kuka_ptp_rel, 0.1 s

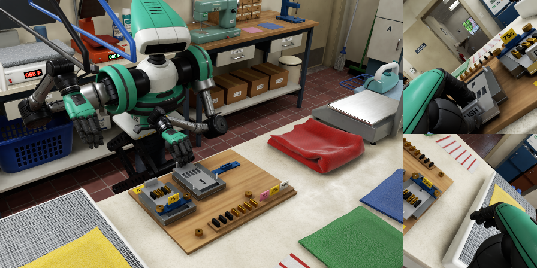R joints -49 73 104 116 95 -98 10, 340 -466 263, 0 0 -100, 100 0 0, 96, tips 15 -12 123, 21 106 124, 4 106 125, -13 107 122, -28 104 102. L joints 46 -3 -79 116 -32 -103 61, 394 -151 50, 53 -3 -85, -84 11 -53, 12, tips 16 -32 125, 23 -59 127, 4 -58 126, -13 -60 122, -28 -54 109. Torso joints 214. Base. Camera 1347 -924 870, -64 59 -49, 67 74 2

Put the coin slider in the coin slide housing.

L: GRIP(13.6)
L: SET_thumb({thumb_x 0.0, thumb_y 1.1, thumb_z 0.1})
L: SET_index({index_x -0.4, index_y -1.9, index_z 0.2})
L: SET_middle({middle_x 0.0, middle_y -2.3, middle_z 0.2})
L: SET_ring({ring_x -0.1, ring_y -2.1, ring_z 0.1})
L: SET_little({little_x 0.0, little_y -1.0, little_z 0.0})
